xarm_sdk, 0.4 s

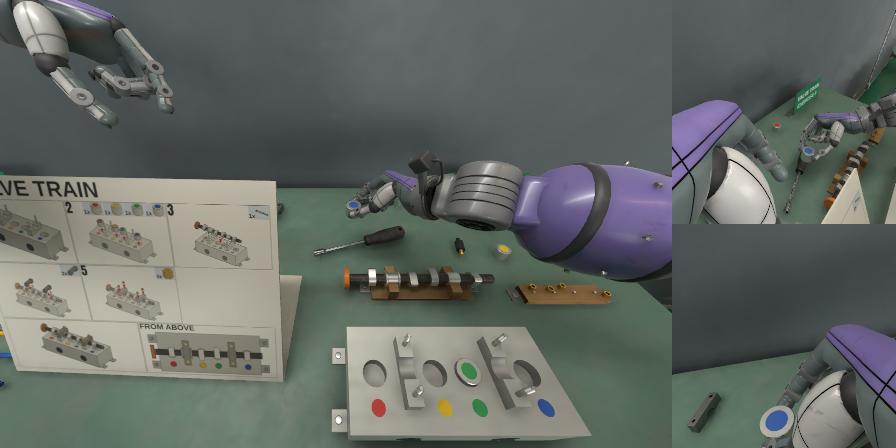R 544 -38 138, 13 75 -64, 98 -17 0, 14, tips 15 26 124, 16 65 125, 6 45 63, -10 43 55. L 465 226 339, -41 -49 -77, -77 64 0, 25, tips 15 -19 125, 15 -75 125, 6 -43 74, -10 -40 66. Base. Head 0 42. Camera 192 2 413, 74 0 -68, 0 -100 0
right.set_servo_cartesian([544.0, -37.8, 138.0, -179.6, -49.9, 79.7])
right.set_gripper_position(121)
right.move_thumb(14.9, 26.4, 124.0)
right.move_index(15.6, 65.3, 125.4)
right.move_middle(6.2, 44.8, 62.8)
right.move_ring(-10.2, 42.9, 55.5)
left.set_servo_cartesian([465.5, 225.6, 339.0, 179.7, -39.6, -129.5])
left.set_gripper_position(222)
left.move_thumb(14.9, -19.0, 124.9)
left.move_index(14.7, -74.7, 125.5)
left.move_middle(6.4, -43.3, 74.4)
left.move_ring(-9.9, -40.2, 65.8)
base.move(0.0, 0.0, 0.0)
head.move(0.0, 42.4)

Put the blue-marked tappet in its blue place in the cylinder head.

right.set_servo_cartesian([540.5, -39.5, 140.1, -180.0, -50.0, 79.9])
right.set_gripper_position(2)
right.move_thumb(17.4, 43.7, 119.6)
right.move_index(18.0, 48.2, 119.7)
right.move_middle(6.2, 44.3, 63.1)
right.move_ring(-10.2, 42.5, 55.8)
left.set_servo_cartesian([461.1, 223.7, 341.1, 179.8, -39.3, -129.6])
left.set_gripper_position(221)
left.move_thumb(15.0, -19.0, 124.9)
left.move_index(14.6, -74.5, 125.4)
left.move_middle(6.3, -43.4, 74.6)
base.move(-93.1, -37.9, -0.2)
head.move(-0.1, 42.3)
